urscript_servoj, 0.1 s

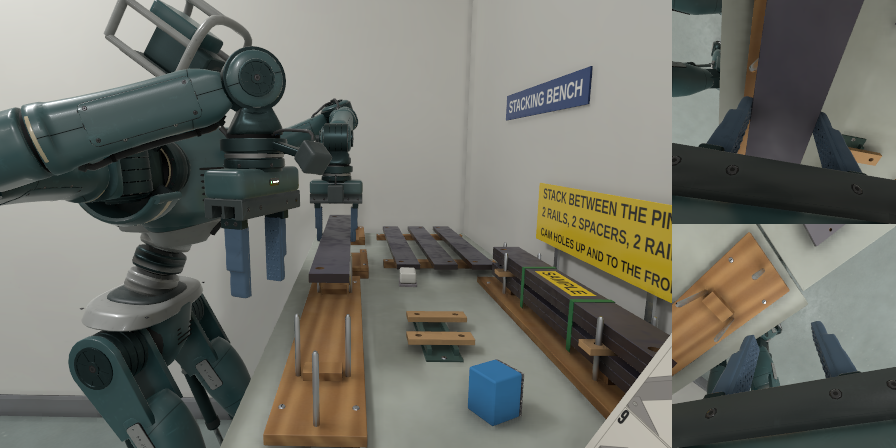R joints 94 87 -75 115 -81 107 45, 347 -413 197, 0 0 -100, -26 -97 0, 56. L joints 116 27 -106 118 -71 77 3, 350 65 153, -1 1 -100, 99 13 -1, 62. Torso joints 392. Base. Camera 514 -863 335, -17 97 -16, 98 17 -1
servoj([1.6391, 1.5103, -1.3063, 2.0024, -1.4220, 1.8669, 0.7775]) # right
rq_move(126) # right
servoj([2.0177, 0.4769, -1.8496, 2.0612, -1.2375, 1.3459, 0.0461]) # left
rq_move(112) # left
set_torso([0.392])
set_base([0.000, 0.000, 0.0000])

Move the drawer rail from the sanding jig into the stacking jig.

servoj([1.6394, 1.5111, -1.3059, 2.0020, -1.4207, 1.8672, 0.7768]) # right
servoj([1.9959, 0.2927, -1.8189, 1.9234, -1.2146, 1.3296, 0.0914]) # left
rq_move(135) # left
set_base([0.000, 0.000, 0.0002])
